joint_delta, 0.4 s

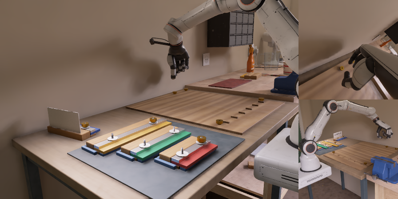R joints 10 32 74 -50 62 48, 780 -213 96, -1 1 -100, 52 -86 -2, 19, tips 23 38 155, 24 95 157, 9 62 105, -14 57 94, -30 55 84. Torso joints 435. Camera -38 858 317, 67 -71 -24, -73 -68 -4

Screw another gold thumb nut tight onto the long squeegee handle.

R509540506482452558499t500500500i500500500m500500500r500500500l500500500
